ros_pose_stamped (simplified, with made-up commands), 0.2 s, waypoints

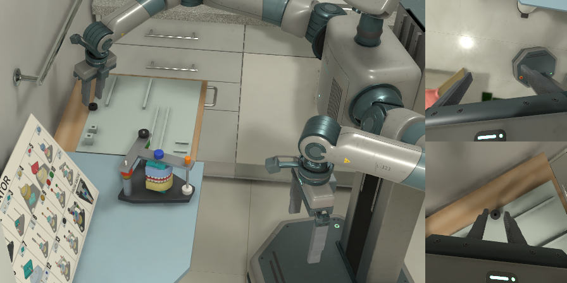R 768 -353 31, 15 -19 -97, -80 -60 0, 41. L 355 486 254, 0 0 -100, 0 -100 0, 128. Base. Camera 757 1380 1319, -16 -74 -65, -98 19 3
right_pose: {position: {x: 0.7681, y: -0.3526, z: 0.0305}, orientation: {x: 0.888, y: -0.444, z: 0.110, w: 0.054}}
right_gripper: {position: 0.0408}
left_pose: {position: {x: 0.3547, y: 0.4864, z: 0.2540}, orientation: {x: 1.000, y: 0.000, z: -0.001, w: 0.001}}
left_gripper: {position: 0.1280}
base: {forward: 0.0000, left: 0.0000, turn_left: 0.000}

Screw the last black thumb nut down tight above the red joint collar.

right_pose: {position: {x: 0.7679, y: -0.3527, z: 0.0055}, orientation: {x: 0.884, y: -0.452, z: 0.109, w: 0.055}}
base: {forward: 0.0002, left: -0.0003, turn_left: 0.000}
